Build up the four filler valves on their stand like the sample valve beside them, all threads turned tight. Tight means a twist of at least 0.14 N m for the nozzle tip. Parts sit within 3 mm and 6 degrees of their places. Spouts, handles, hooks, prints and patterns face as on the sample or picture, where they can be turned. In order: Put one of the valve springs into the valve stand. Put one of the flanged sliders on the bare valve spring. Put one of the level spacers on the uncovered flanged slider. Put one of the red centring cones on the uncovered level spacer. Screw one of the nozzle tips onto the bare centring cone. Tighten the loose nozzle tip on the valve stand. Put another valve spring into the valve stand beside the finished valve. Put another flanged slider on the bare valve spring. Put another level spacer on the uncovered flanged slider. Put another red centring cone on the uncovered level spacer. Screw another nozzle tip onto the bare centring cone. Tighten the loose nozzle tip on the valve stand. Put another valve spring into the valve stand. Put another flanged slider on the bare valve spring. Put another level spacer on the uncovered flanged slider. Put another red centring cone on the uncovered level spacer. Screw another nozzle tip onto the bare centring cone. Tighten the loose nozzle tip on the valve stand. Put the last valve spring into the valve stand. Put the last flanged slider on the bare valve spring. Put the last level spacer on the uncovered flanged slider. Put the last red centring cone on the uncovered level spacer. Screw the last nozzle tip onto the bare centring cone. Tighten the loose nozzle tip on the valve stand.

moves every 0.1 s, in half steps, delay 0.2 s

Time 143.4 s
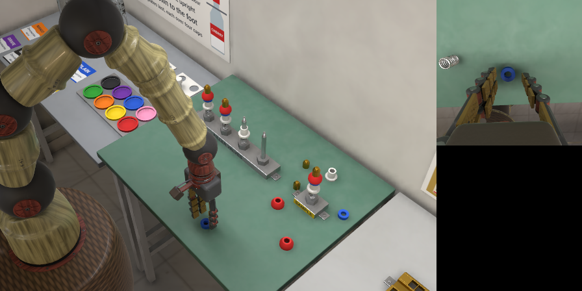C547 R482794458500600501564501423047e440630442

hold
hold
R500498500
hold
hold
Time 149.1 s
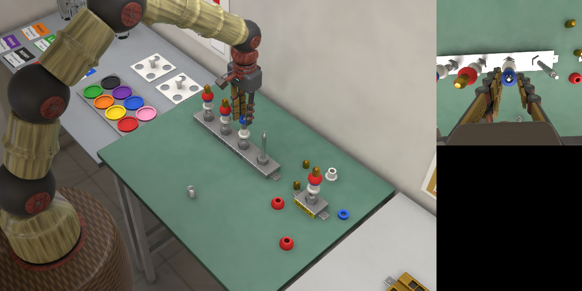C547 R511768528500600500564500423028e446638471

R500512497
hold
hold
hold
hold
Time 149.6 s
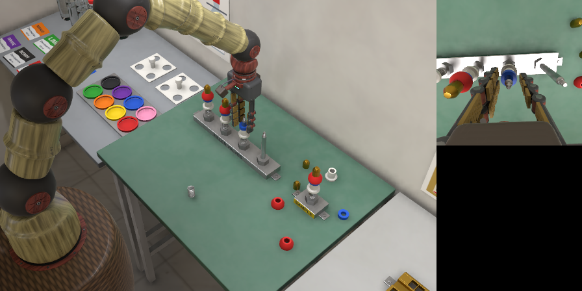C547 R511773528500600500564500423038e447640472

hold
hold
hold
R499494496
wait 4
R500478497500500500517
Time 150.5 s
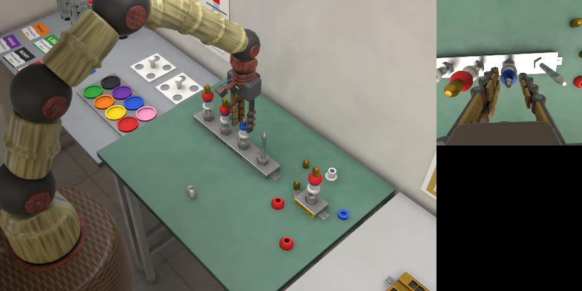C547 R511773528500600500564500423038e447639472

R499458496
R501438490
R506432477
R520438449
R533454422
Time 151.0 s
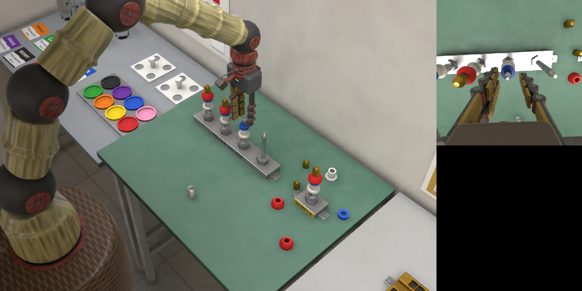C547 R512762526501600500564500423044e444634468

R540478404
R543496401
R540518401
R540532407
R535548413
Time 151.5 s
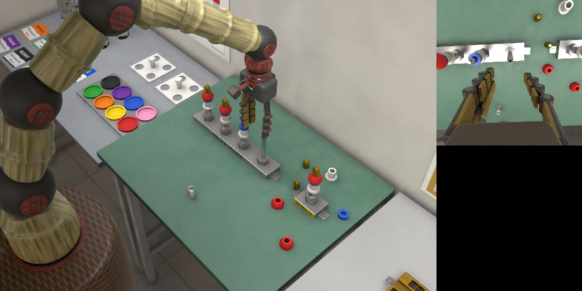C547 R521758503500600501564501423055e446631457

R532562418
R530572425
R527578434
R523582441
R517584449
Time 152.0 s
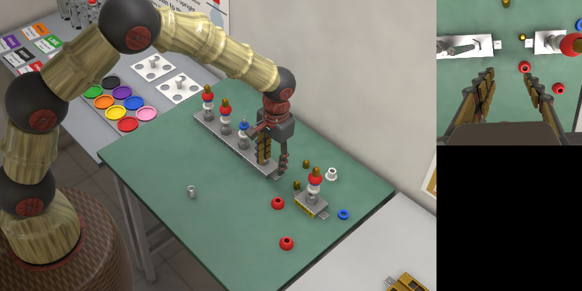C547 R530775483500600501564501423055e457638451

R512568466
R506548483
R501522496
hold
hold
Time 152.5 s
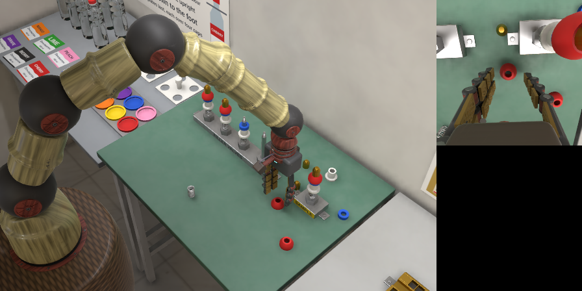C547 R534791475500600500564501423055e465646450

hold
hold
R497498500
R496498501
R494498503
hold
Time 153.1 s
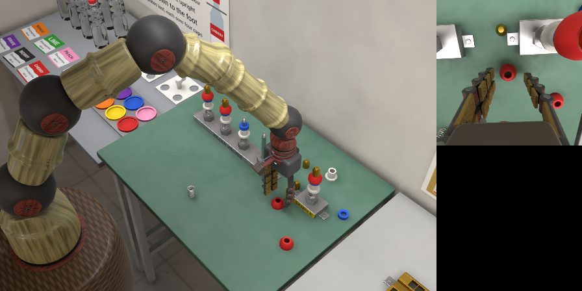C547 R534792475500600500564500423055e465646450

hold
hold
R497520500
R497540500500500500460
R497540500500500500460
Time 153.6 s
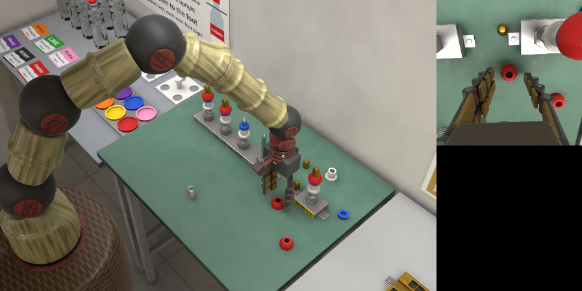C547 R533793475500600500564500423055e465647450

R501518501500500500460
R497504500
hold
R497496500500500497460
R497496500499500499460
